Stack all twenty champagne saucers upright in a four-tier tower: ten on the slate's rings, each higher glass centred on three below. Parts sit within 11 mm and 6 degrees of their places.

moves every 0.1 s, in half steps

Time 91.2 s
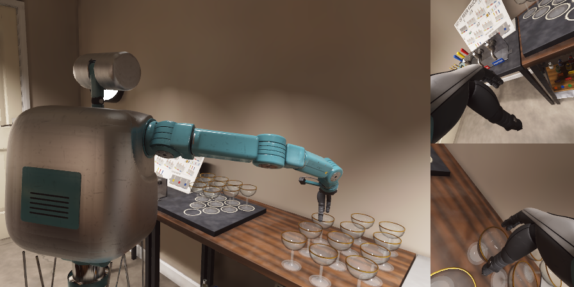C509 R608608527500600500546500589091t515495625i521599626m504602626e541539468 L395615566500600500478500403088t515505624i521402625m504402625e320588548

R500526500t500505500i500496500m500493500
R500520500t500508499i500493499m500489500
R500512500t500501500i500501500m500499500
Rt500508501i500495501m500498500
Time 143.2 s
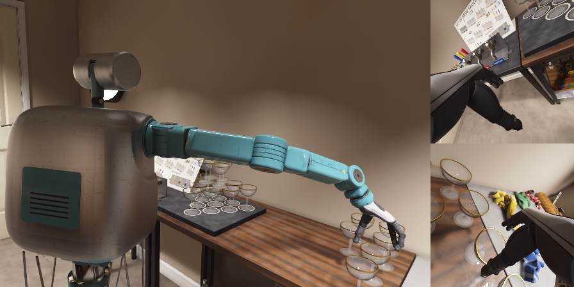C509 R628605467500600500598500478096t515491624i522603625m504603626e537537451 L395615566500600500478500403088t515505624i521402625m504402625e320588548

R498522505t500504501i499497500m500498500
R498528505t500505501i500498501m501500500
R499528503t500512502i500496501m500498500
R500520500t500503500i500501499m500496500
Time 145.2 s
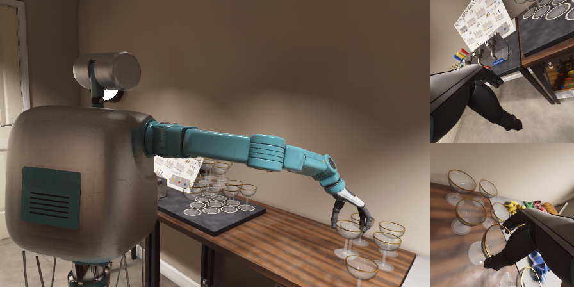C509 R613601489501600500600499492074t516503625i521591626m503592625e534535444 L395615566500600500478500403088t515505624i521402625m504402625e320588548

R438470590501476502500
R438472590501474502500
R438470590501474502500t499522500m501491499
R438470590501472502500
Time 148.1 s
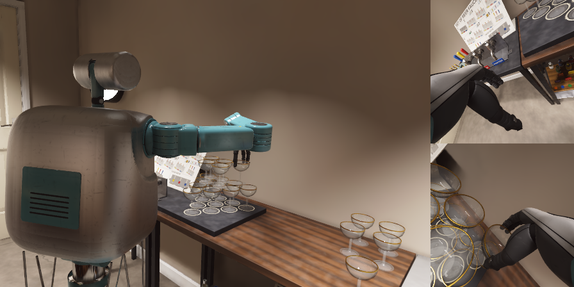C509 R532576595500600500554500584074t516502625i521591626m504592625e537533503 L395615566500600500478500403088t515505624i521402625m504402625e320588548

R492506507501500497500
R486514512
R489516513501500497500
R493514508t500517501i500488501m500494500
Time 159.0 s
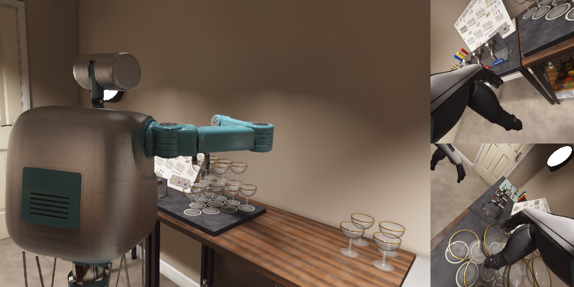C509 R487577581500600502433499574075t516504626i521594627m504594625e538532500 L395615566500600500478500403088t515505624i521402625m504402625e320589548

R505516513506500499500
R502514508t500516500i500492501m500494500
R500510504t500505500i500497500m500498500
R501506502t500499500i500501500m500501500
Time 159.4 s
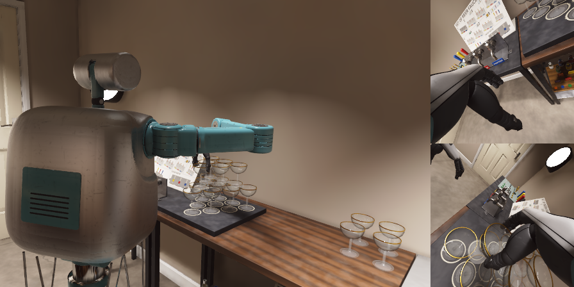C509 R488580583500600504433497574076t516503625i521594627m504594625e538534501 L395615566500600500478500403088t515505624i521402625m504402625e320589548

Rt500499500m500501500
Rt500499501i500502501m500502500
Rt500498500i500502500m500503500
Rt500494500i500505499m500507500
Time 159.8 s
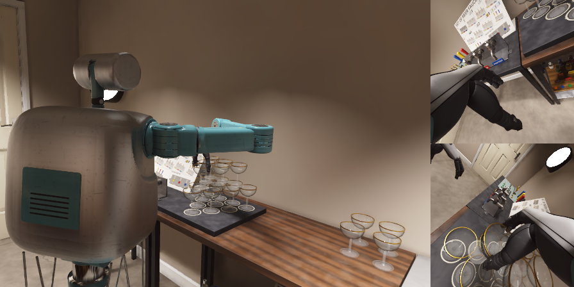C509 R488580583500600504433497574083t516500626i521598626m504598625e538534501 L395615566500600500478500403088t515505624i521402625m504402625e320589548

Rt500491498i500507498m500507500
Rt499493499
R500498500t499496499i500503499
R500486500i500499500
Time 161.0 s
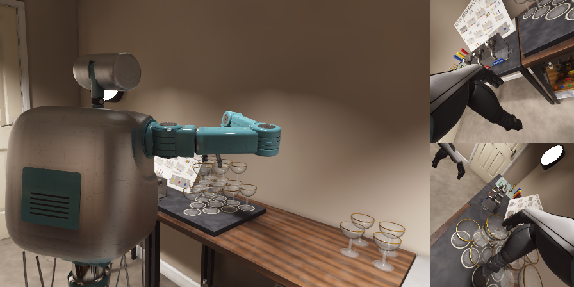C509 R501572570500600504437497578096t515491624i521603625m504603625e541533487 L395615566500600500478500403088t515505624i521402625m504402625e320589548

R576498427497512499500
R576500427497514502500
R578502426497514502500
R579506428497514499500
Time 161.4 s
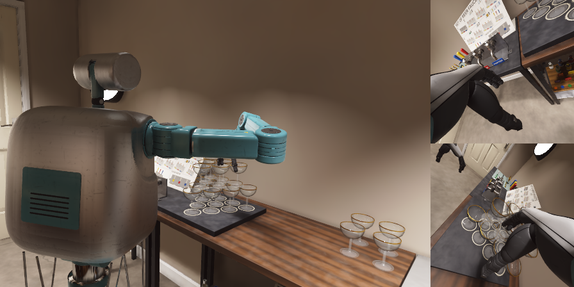C509 R518572555500600502445498584096t515491624i521603625m504603625e541534467 L395615566500600500478500403088t515505624i521402625m504402625e320589548

R579508428497516499500
R576512427498516501500
R576514427498516501500e479510429
R577520429496516500500
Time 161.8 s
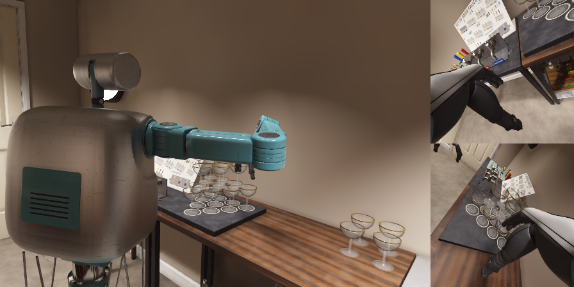C509 R534574539500600501456499590096t515491624i521603625m504603625e537535450 L395615566500600500478500403088t515505624i521402625m504402625e320589548

R575524430497516499500
R575530430497514499500
R574532431498514501500
R574534431500514500500
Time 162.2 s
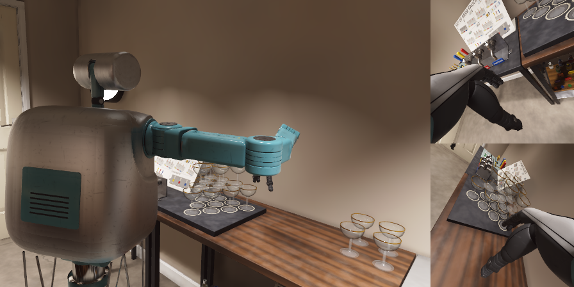C509 R548580526499600500464500593096t515491624i521603625m504603625e532536440 L395615566500600500478500403088t515505624i521402625m504402625e320588548

R574536431499514498500e480514468
R574536431499512498500
R572534432500510500500
R566530438500508500500
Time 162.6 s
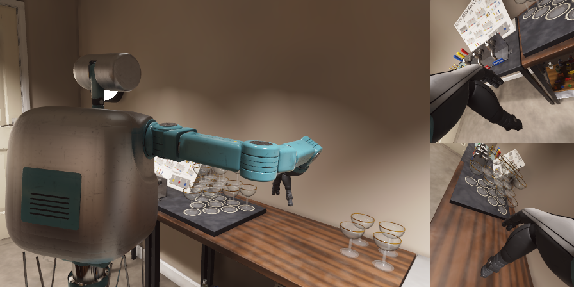C509 R564588512500600501473499596096t515491624i521603625m504603625e529538435 L395615566500600500478500403088t515505624i521402625m504402625e320589549

R555528446499506498500
R540522461499504498500
R527514475
hold
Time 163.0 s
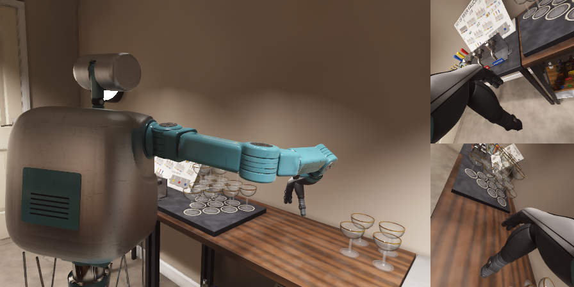C509 R574592503500600501476499597096t515491624i521603625m504603625e529539435 L395615566500600500478500403088t515505624i521402625m504402625e320589549

R503500498
R500500500
hold
B500499501
B497493505
B492483512
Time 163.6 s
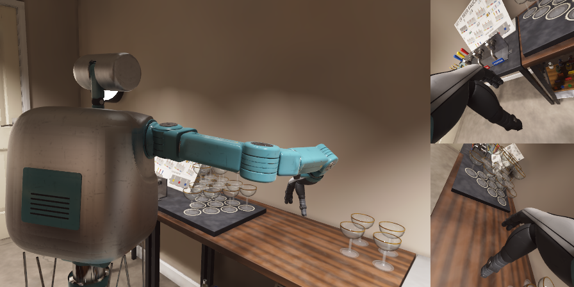C509 R574592503500600500476500597096t515491624i521603625m504603625e530539435 L395615566500600500478500402088t515505624i521402625m504402625e320589547

B486471520
B482460527
B479452533
B476447538
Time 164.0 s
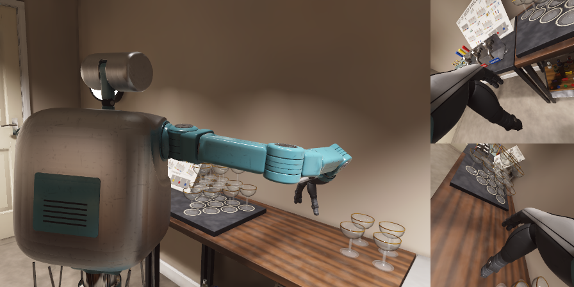C509 R584592505500600500469500595096t515491624i521603625m504603625e547539434 L401615556500600500485500401088t515505624i521402625m504402625e329589530

B475444540
B476444539
B477448536
B479454532
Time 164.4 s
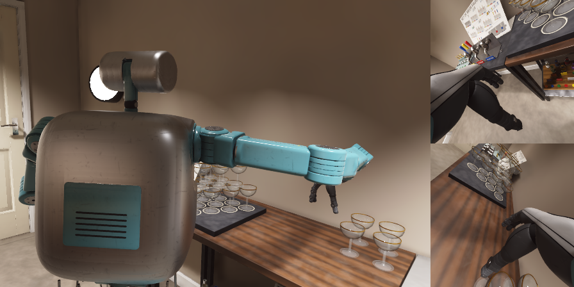C509 R603593511500600500457500590096t515491624i521603625m504603625e572539436 L415615537500600500498500400088t515505624i521402625m504402625e345589505

B483462527
B488473520
B493485511
hold
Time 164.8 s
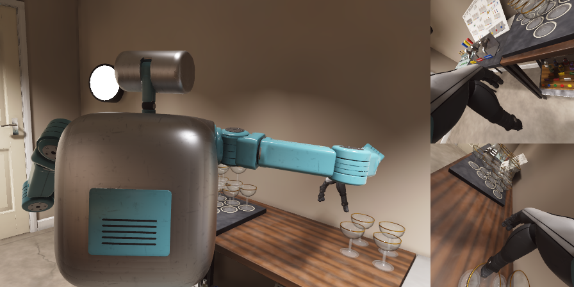C509 R612593516500600500451500587096t515491624i521603625m504603625e586539439 L423615530500600500504500400088t515505624i521402625m504402625e354589493

hold
hold
hold
hold
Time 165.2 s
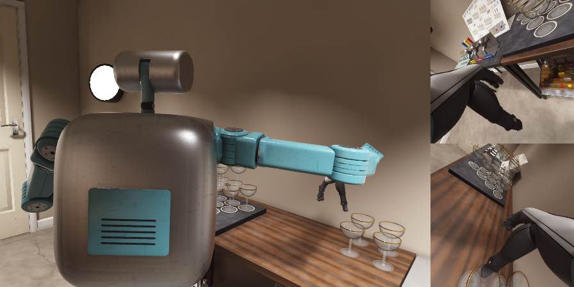C509 R611592516500600500451500587096t515491624i521603625m504603625e585539439 L422615530500600500504500400088t515505624i521402625m504402625e354589493

hold
hold
R510508497
R522516490
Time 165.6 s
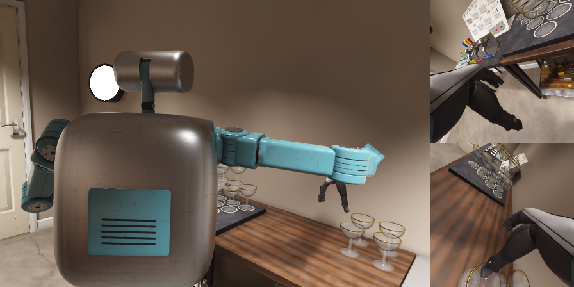C509 R613594515500600500451500587096t515491624i521603625m504603625e586539439 L422615530500600500504500400088t515505624i521402625m504402625e354589493

R539528483500504500500
R552536478500508500500
R557542475500510500500
R553540477499510498500
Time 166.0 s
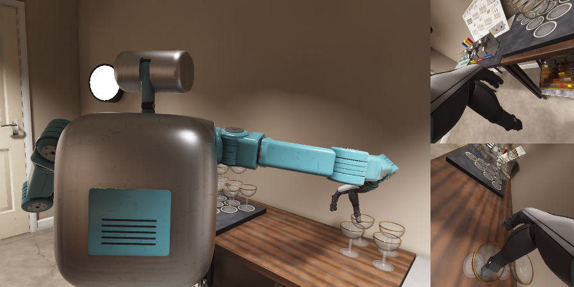C509 R624601510500600500456499590096t515491624i521603625m504603625e587541442 L422615530500600500504500400088t515505624i521402625m504402625e354589493

R542532481499506498500
R527520487
R513510495
hold
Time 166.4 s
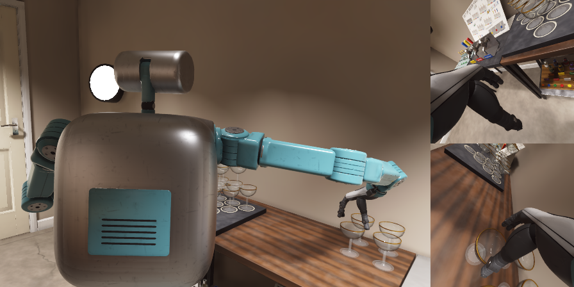C509 R629605508500600500458500591096t515491624i521603625m504603625e588542446 L422615530500600500504500400088t515505624i521402625m504402625e354589493

hold
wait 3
R499500498
hold
hold
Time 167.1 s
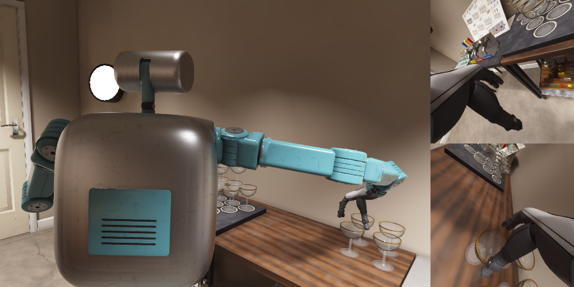C509 R629605508500600500458500591096t515491624i521603625m504603625e587542446 L422615530500600500504500400088t515505624i521402625m504402625e354589493

hold
R499510498t500501500i500499500m500498500
R501522497t500503500i500496500m500497500
R501528497501500502500t500504501i500496501m500499500
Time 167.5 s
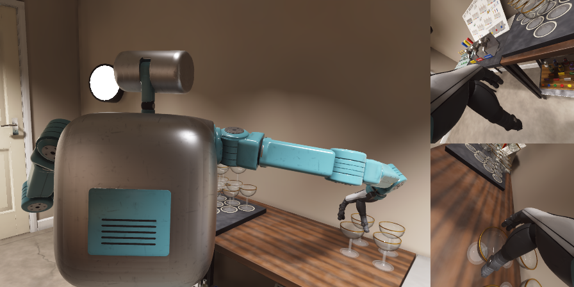C509 R629608508500600500458500591094t515492624i521600625m504601625e587543446 L422615530500600500504500400088t515505624i521402625m504402625e354589493

R500528500t500511503i500493502m500497501
R500520500t500503500i500495500m500495500
R500510500t500506499i500490499m500489500
R500504500t500494498i500503499m500494500
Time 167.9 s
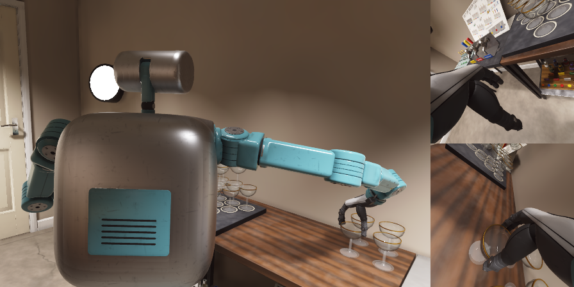C509 R628612508499600500458499591079t516499625i521592625m504594625e588544447 L422615530500600500504500400088t515505624i521402625m504402625e354589493

Rt500504501i500499501m501500500
Rt500517503i499492502m501500500
Rt501530500i499479500m500491499
hold
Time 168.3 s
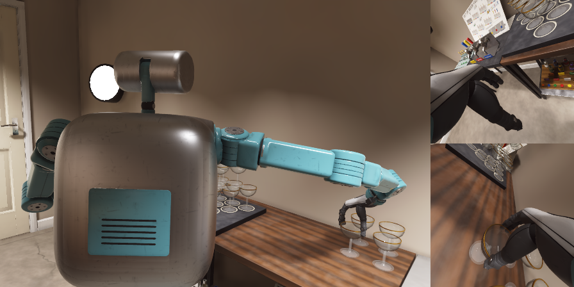C509 R629612508500600500458500591075t515503626i521592626m504594625e588544447 L422615530500600500504500400088t515505624i521402625m504402625e354589493

Rm500489499
R498498501
R495490503
R488482507m500491500
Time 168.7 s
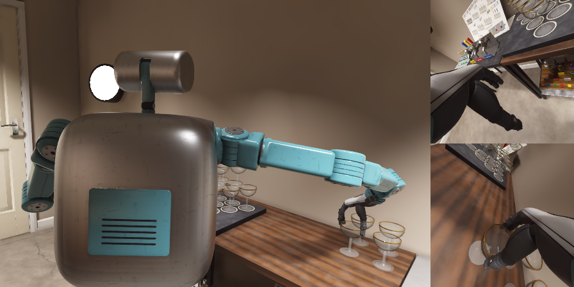C509 R628611508500600500458500591075t516502625i521591626m504592625e588544447 L422615530500600500504500400088t515505624i521402625m504402625e354589493

R475470516
R459460525
R443454537500498500500
R430450544
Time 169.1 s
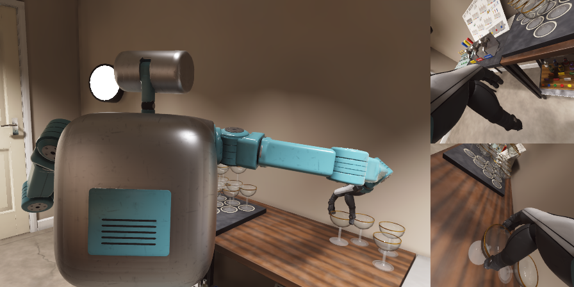C509 R620604513500600500457500590075t516502625i521591626m504592625e587541442 L422615530500600500504500400088t515505624i521402625m504402625e354589493

R423448550500498500500
R419450552
R418450553500498500500
R418452553501496502500
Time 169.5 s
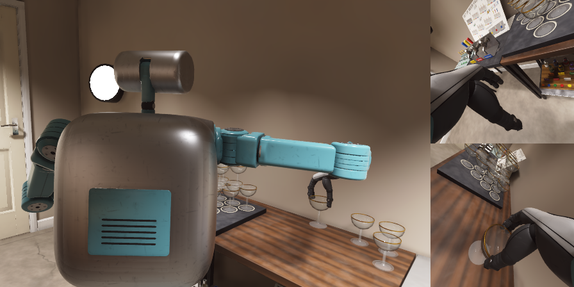C509 R601592525501600500456501590075t516502625i521591626m504592625e586537440 L422615530500600500504500400088t515505624i521402625m504402625e354589493

R418452553
R418452553501498502500e508498526
R418454553500498500500t499524499i500483500m501492500
R418454553500496500500
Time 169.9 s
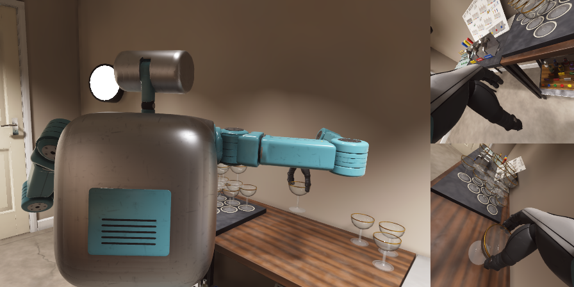C509 R583582537500600500454500589075t515502625i521591626m504593625e588535445 L422615530500600500504500400088t515505624i521402625m504402625e354589493

R418454553
R418452553501496502500
R418452553
R418452553t502524500
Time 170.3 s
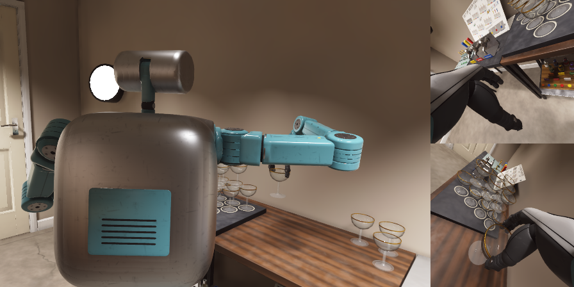C509 R565572548500600500452500588075t514503625i522591626m504593625e589534456 L422615530500600500504500400088t515505624i521402625m504402625e354589493

R419454552500496500500
R418454553
R418452553503496501500
R418452553
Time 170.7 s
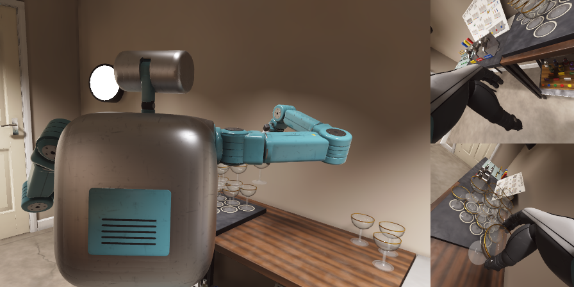C509 R547562559500600500450500587075t514502625i522591626m504593625e589533473 L422615530500600500504500400088t515505624i521402625m504402625e354589493

R418452553500498500500t503524499m500491499
R418454553500496500500
R417458556e468476589
R416460554
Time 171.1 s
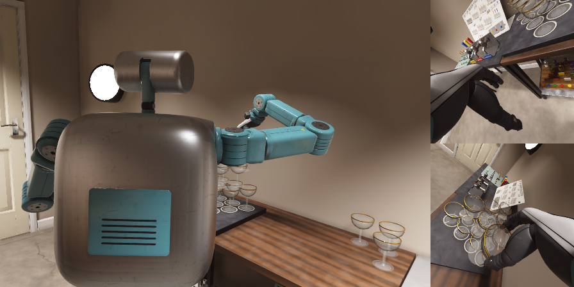C509 R530552571500600500448500586075t516502625i522591626m504592625e583530493 L422615530500600500504500400088t515505624i521402625m504402625e354589493

R414464555502498499500
R412472556
R413482558501498502500
R414490555501498502500
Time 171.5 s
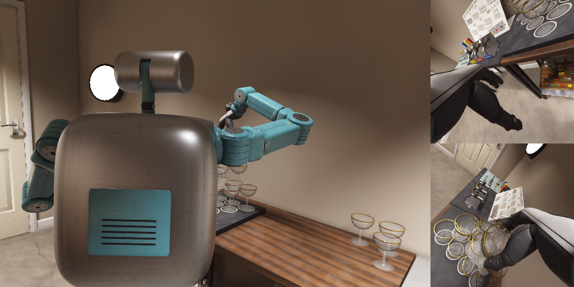C509 R513547581500600500447500585075t516502625i522591626m504592625e571525511 L422615530500600500504500400088t515505624i521402625m504402625e354589494

R426502548
R439510539
R457512526
R475512516
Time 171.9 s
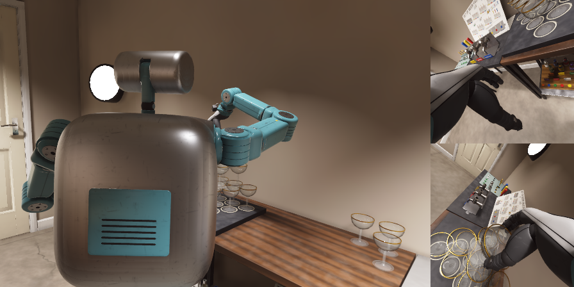C509 R499549590500600500447500585075t516502625i522591626m504592625e561524521 L422615530500600500504500400088t515505624i521402625m504402625e354589494

R489506509
R497502502
hold
hold
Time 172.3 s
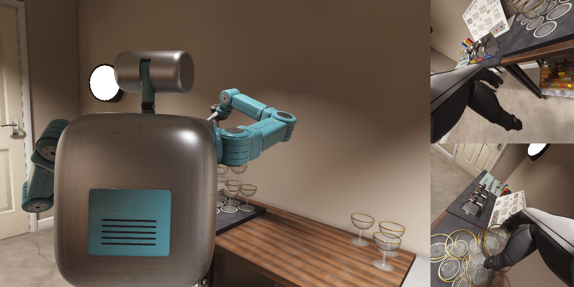C509 R498550591500600500447500585075t516502625i522591626m504592625e560525522 L422615530500600500504500400088t515505624i521402625m504402625e354589493

R494506501503498498500
R486512503506498499500
R487512505506500499500e498498501
R493510504t501518500i499487500m500494500
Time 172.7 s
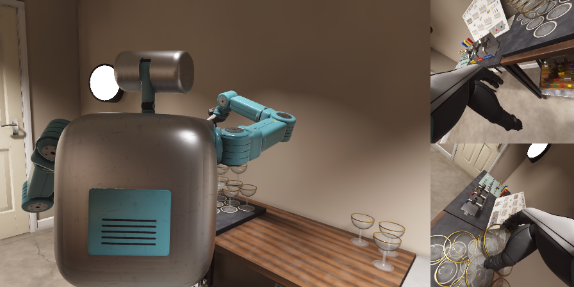C509 R496552592501600504446497584075t516502625i522591626m504592625e560525522 L422615530500600500504500400088t515505624i521402625m504402625e354589493

R498506501t500506500i500496500m500498500
R500506500t500499500i500501500m500501500
Rt500499500i500501500m500501500
Rt500499500i500502500m500502500
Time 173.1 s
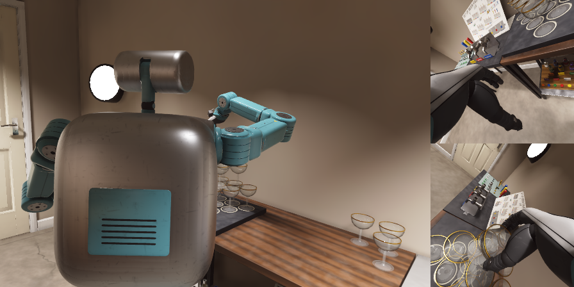C509 R496553592501600504447497584079t516499625i522593626m504594625e560525522 L422615530500600500504500400088t515505624i521402625m504402625e354589493

Rt500499500i500502500m500503500
Rt500495500i500506500m500507500
Rt500492499m500508500
Rt499494499i499505500
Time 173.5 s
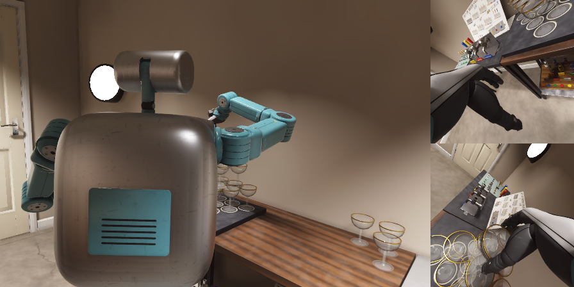C509 R496553592501600504447497584092t516493624i522599626m504602625e560525522 L422615530500600500504500400088t515505624i521402625m504402625e354589493

Rt499496500i499504500m500503500
hold
R500498500i500501500
R500486500
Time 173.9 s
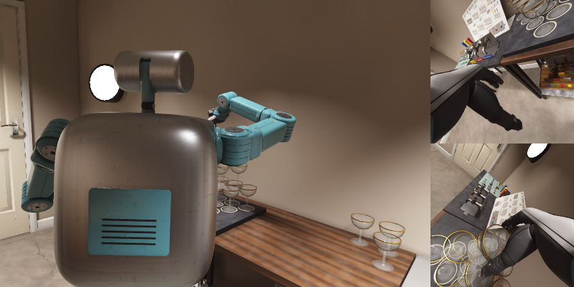C509 R496553592501600504447497584096t515491624i521602625m504603625e560525522 L422615530500600500504500400088t515505624i521402625m504402625e354589493

R500474500
R502470499
R507474496500502500500
R525480488500506500500
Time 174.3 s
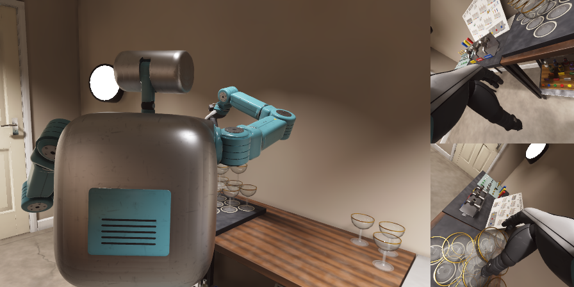C509 R497547591501600504447497585096t515491624i521603625m504603625e559523522 L422615530500600500504500400088t515505624i521402625m504402625e354589493

R547486481500508500500
R569490472498510501500
R586492465498514501500
R597494459498516501500
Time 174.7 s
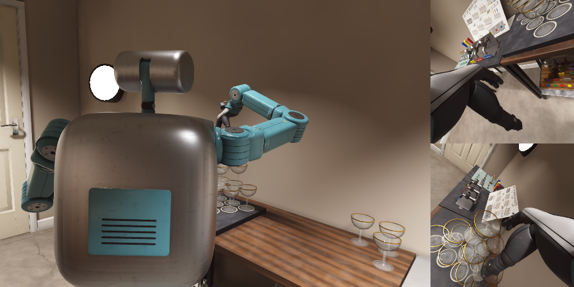C509 R513545585501600504455497589096t515491624i521603625m504603625e568524514 L422615530500600500504500400088t515505624i521402625m504402625e354589493

R600498458497518499500e557504434
R600500458497520499500
R600500458497522499500
R601500459498524501500
